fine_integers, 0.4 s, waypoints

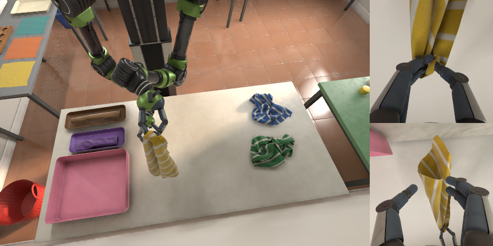R 467 -59 171, 98 16 -8, -16 99 0, 56, tips 0 -37 146, 12 36 147, -12 36 147. L 597 13 535, 96 1 -26, -5 99 -14, 0, tips 0 6 146, 12 -5 148, -12 -8 147. Base. Camera 822 88 1057, -44 5 -90, 14 99 -1
46680,-5855,17132,-1288,16435,1249,5638,0,-3708,14577,1151,3641,14698,-1152,3640,14692,59687,1337,53506,-1476,18327,-915,0,0,551,14556,1151,-486,14783,-1151,-760,14662,0,0,0

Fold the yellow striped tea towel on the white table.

46693,-5889,17109,-1289,16437,1249,5581,0,-3748,14573,1152,3607,14694,-1151,3607,14688,59680,1322,53506,-1476,18328,-915,0,0,-1144,13686,1152,1097,14003,-1151,509,14103,-2,2,1
